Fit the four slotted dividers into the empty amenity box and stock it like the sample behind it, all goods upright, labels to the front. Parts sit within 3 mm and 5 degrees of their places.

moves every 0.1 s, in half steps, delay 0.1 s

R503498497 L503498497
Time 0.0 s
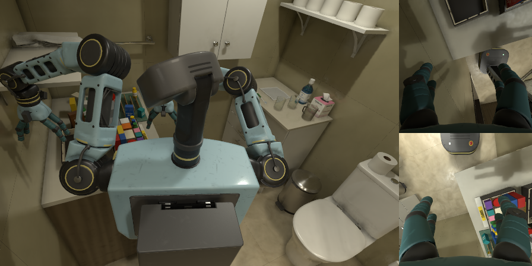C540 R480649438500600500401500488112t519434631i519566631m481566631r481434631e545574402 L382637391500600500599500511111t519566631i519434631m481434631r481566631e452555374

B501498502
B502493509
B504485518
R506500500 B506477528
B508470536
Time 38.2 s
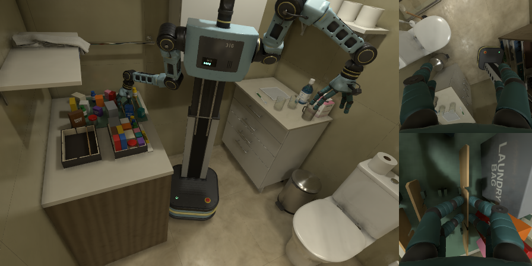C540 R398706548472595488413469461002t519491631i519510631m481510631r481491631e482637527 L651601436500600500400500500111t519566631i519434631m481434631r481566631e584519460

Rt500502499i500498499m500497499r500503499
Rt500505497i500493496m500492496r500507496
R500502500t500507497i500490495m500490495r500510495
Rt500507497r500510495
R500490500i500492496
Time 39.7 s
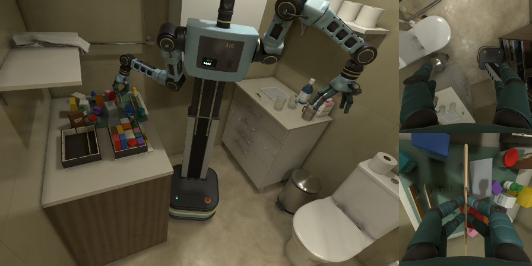C540 R398676538472595489413470461000t519493631i519508630m481507631r481493631e484639523 L651601436500600500400500500111t519566631i519434631m481434631r481566631e584519460

R472506378503498492500e473512469
R471516374503498492500
R473522374503498492500
R472522376503500492500
R470522378503500492500
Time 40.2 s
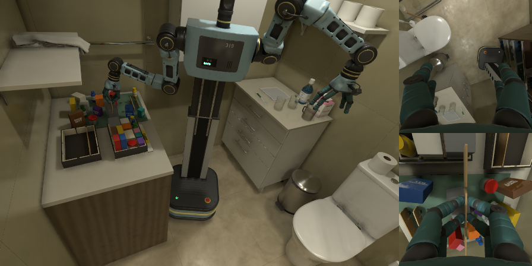C540 R392678514478597491412476459000t519493631i519508630m481507631r481493631e479641517 L651601436500600500400500500111t519566631i519434631m481434631r481566631e584519460

R468522377503500492500
R464522377503498492500
R462522379503498492500
R460522380503498492500
R458522380503498492500
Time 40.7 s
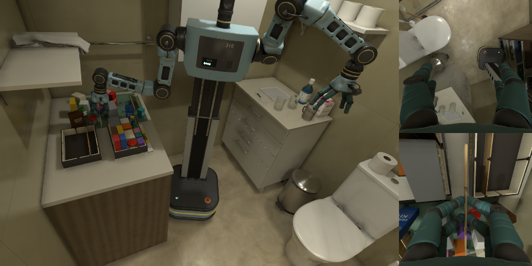C540 R384684484485599494411484458000t519493631i519508630m481507631r481493631e465642503 L651601435500600500400500500111t519566631i519434631m481434631r481566631e584519460

R457522382503498492500
R455522384503498492500
R455524386501498492500
R458524394501500492500
R465524407501500494500
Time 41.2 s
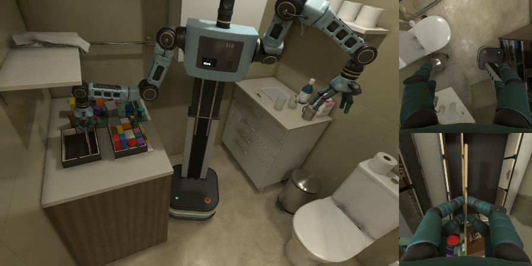C540 R375689459492600497411491456000t519493631i519508630m481507631r481493631e449636487 L651601435500600500400500500111t519566631i519434631m481434631r481566631e584519460

R474524430500500496500
R483524456500498498500
R490518479
hold
R502502500498500500500
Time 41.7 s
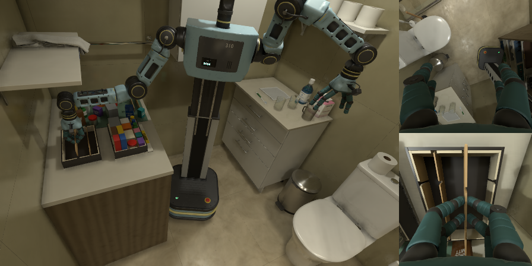C540 R370694446495600499410495456000t519493631i519508630m481507631r481493631e441630481 L651601435500600500400500500111t519566631i519434631m481434631r481566631e584519460

hold
hold
hold
hold
hold
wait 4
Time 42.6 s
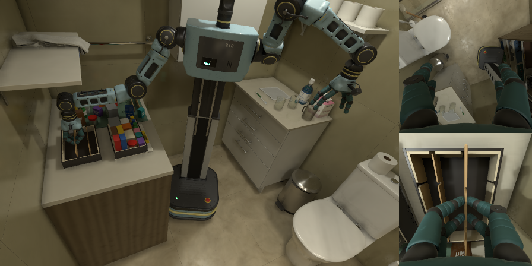C540 R370695446495600498410495456000t519493631i519508630m481507631r481493631e441630481 L651601435500600500400500500111t519566631i519434631m481434631r481566631e584519460

Rt500505498i500493498m500491496r500510495
hold
hold
R504498502500500502500
R504500502500498504500
R504506502
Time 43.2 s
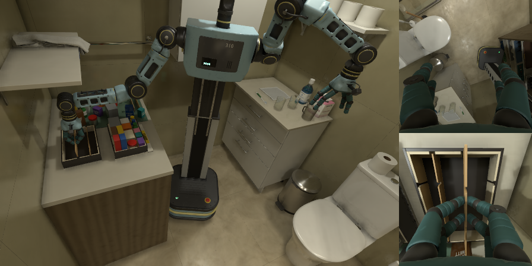C540 R370695446494600498411494456000t519493631i519508631m481507631r481493631e442631481 L651601435500600500400500500111t519566631i519434631m481434631r481566631e584519460

R502512500500498504500
R502518500
R502524502
R502532502
R502538502
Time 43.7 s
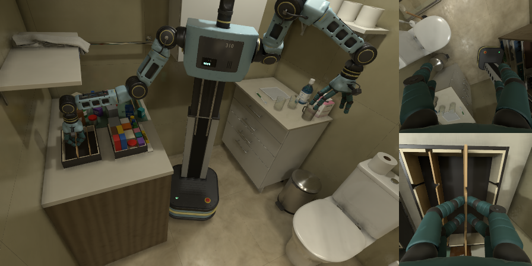C540 R370699446493600498411493455000t519493631i519508631m481507631r481493631e442631481 L651601435500600500400500500111t519566631i519434631m481434631r481566631e584519460

R502538502
R504532502
R504520502
hold
R502500502
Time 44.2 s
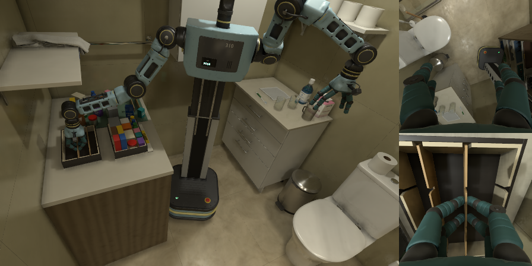C540 R370706446493600498411493455000t519493631i519508631m481507631r481493631e440630480 L651601435500600500400500500111t519566631i519434631m481434631r481566631e584519460

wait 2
Rt500504499i500494498m500493497r500507497
R502500502t500501499i500498499m500498499r500502499
Rt500499500i500501500m500501500r500499500
R502496502t500497500i500503500m500503500r500497500
R502490500t500495500i500505500m500505500r500495500
R502482500t500493500i500507500m500507500r500493500
R502470502t500495500i500505500m500505500r500495500
R502458502
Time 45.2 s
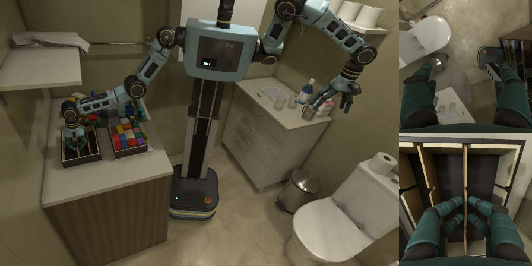C540 R370705446493600498411492455009t519488631i519513631m481512631r481488631e440630481 L651601435500600500400500500111t519566631i519434631m481434631r481566631e584519460

R504436504
R505420509
R512410532e525518513
R521416561500500498500
R531440592
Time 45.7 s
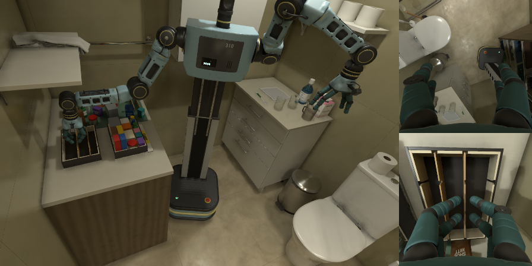C540 R371692448492600498411492455014t519485631i519515631m481515631r481485631e444632482 L651601435500600500400500500111t519566631i519434631m481434631r481566631e584519460

R539468613500502496500
R544488624
R545496628502502496500
R545498628
R545500628502502496500
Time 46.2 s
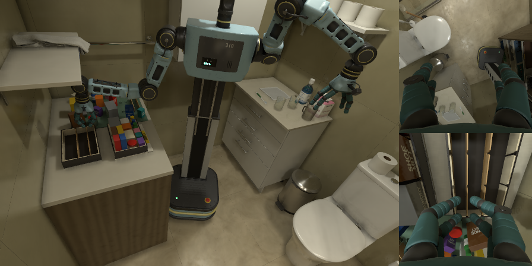C540 R378684470494600497411493456014t519485631i519515631m481515631r481485631e454639495 L651601436500600500400500500111t519566631i519434631m481434631r481566631e584519460

R546500626
R543500628502502496500
R543500628
R543500628502502496500
R546500626
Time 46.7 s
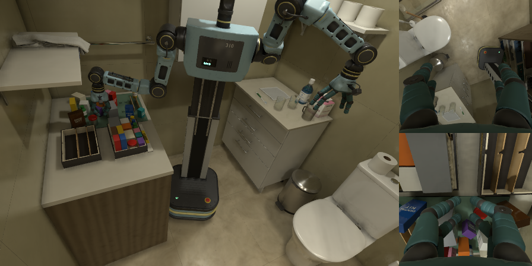C540 R389684500495600498410495456014t519485631i519515631m481515631r481485631e467641511 L651601436500600500400500500111t519566631i519434631m481434631r481566631e584519460

R546500626e541494547
R544500626502500496500
R544500626
R544500626502502496500
R544500626
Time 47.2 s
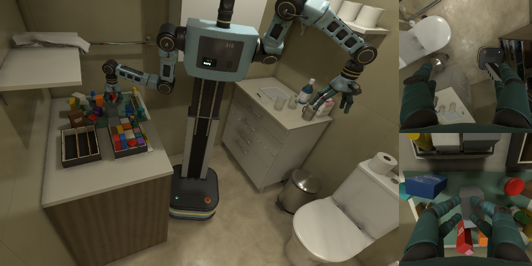C540 R398684527497600499410497457014t519485631i519515631m481515631r481485631e475639522 L651601436500600500400500500111t519566631i519434631m481434631r481566631e584519460

R544500626
R542502624502502498500
R542510620
R540520609e512484532
R530540584502500498500
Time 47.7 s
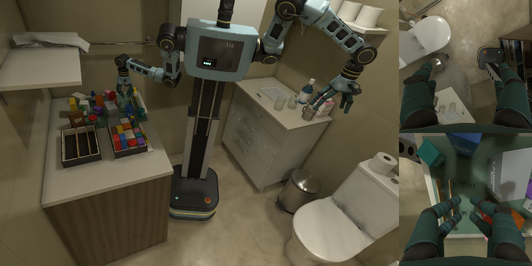C540 R407685553499600499409499458014t519485631i519515631m481515631r481485631e481635532 L651601436500600500400500500111t519566631i519434631m481434631r481566631e584519460

R520556557
R509558527
R505546511
R502526502
hold
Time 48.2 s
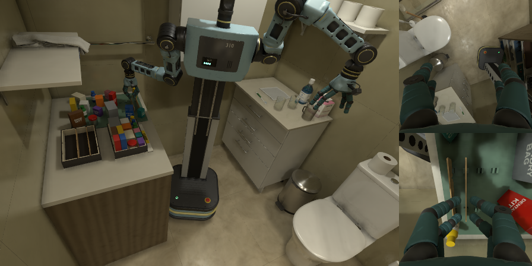C540 R410694563500600500409500458014t519485631i519515631m481515631r481485631e480635533 L651601436500600500400500500111t519566631i519434631m481434631r481566631e584519460

hold
hold
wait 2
R498500500
R496502498
hold
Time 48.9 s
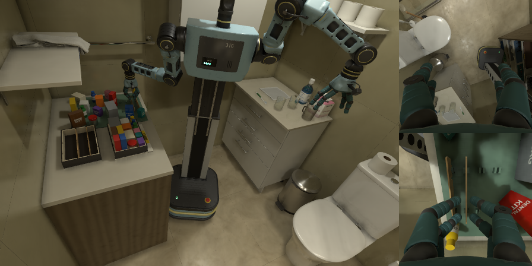C540 R411696563499600500409500458014t519485631i519515631m481515631r481485631e480635532 L651601436500600500400500500111t519566631i519434631m481434631r481566631e584519460

hold
hold
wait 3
R502510500498502500500
R502524500
R502536500
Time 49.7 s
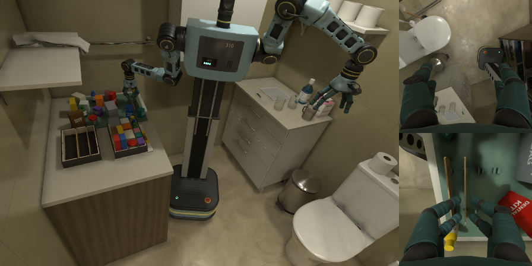C540 R410697563499600500409499458014t519485631i519515631m481515631r481485631e480635532 L651601436500600500400500500111t519566631i519434631m481434631r481566631e584519460

R502542500500500498500
R500538500
R500530500
hold
hold
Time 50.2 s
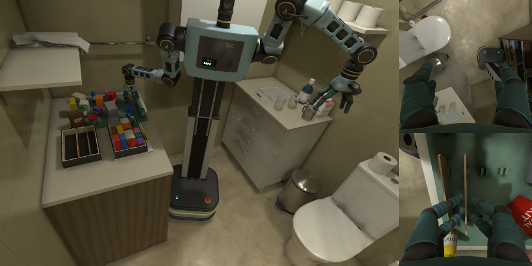C540 R410705563501600500409500459014t519485631i519515631m481515631r481485631e478635531 L651601436500600500400500500111t519566631i519434631m481434631r481566631e584519460

hold
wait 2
Rt500505500i500495500m500495500r500505500
hold
Ri500495500m500495500r500505500
Rt500505500i500495500m500495500r500505500
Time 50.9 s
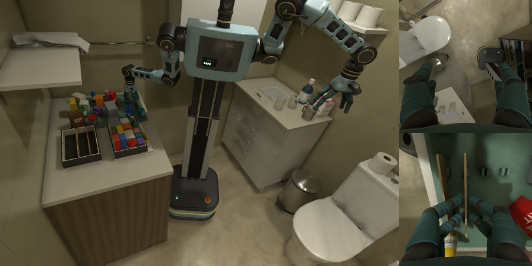C540 R410705563500600500409500459007t519489631i519512631m481512631r481489631e478635531 L651601436500600500400500500111t519566631i519434631m481434631r481566631e584519460

Rt500505500i500495500m500495500r500505500
Rt500505500i500495500m500495500r500505500
Rt500501499i500498499m500498499r500502499
Rt500503498i500493497m500493497r500506497
R500498500t500506497i500489495m500490495r500510495
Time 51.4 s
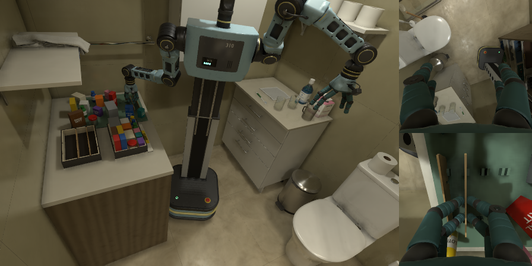C540 R411705563500600500409500459000t519492631i519508631m481508631r481492631e478635531 L651601436500600500400500500111t519566631i519434631m481434631r481566631e584519460

R500482498i500490495
R501462494i500491496r500509496
R501434488
R502412484
R503398478500498500500e516498502
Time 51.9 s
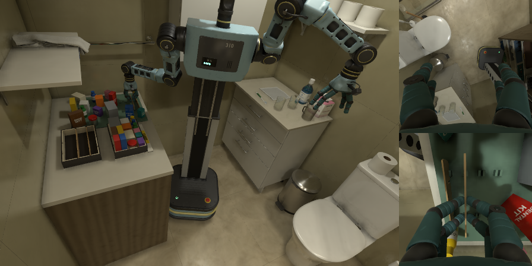C540 R411695561500600500409500459000t519493631i519507631m481508631r481493631e481635532 L651601436500600500400500500111t519566631i519434631m481434631r481566631e584519460

R499394472500492500500
R494404449500478500500
R485420426498460500500
R475450400498438498500
R467474383498424498500
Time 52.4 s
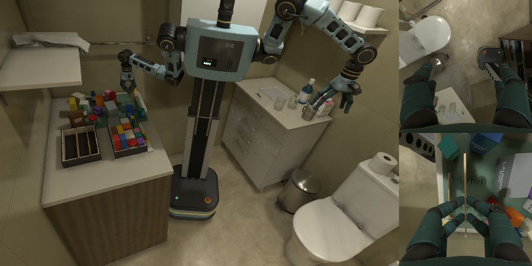C540 R409676549500600500419500441000t519493631i519507631m481508631r481493631e482634533 L651601436500600500400500500111t519566631i519434631m481434631r481566631e584519460

R464494375498420498500
R463500371496422498500
R463504369496430498500e455510485
R461504369498436500500e448510478
R461504371498444500500e443512473
